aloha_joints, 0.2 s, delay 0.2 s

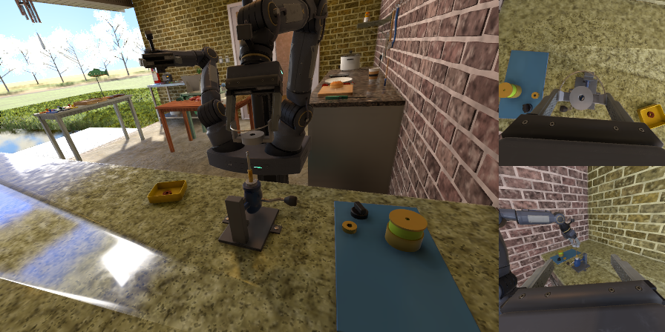R joints -6 -40 -20 118 49 67 95, 283 -216 391, 62 78 -9, 79 -62 4, 110. L joints -34 15 -27 84 -22 56 16, 553 226 251, 50 4 -86, 7 -100 -1, 86. Torso joints 576. Base. Camera 968 417 385, -80 -40 -45, -40 91 -11
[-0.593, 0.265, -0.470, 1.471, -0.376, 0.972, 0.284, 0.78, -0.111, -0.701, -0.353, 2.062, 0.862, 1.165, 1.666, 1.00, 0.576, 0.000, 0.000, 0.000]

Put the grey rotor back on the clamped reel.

[-0.611, 0.261, -0.456, 1.557, -0.391, 0.897, 0.305, 0.69, -0.111, -0.701, -0.353, 2.062, 0.862, 1.165, 1.666, 1.00, 0.576, 0.000, 0.000, -0.001]
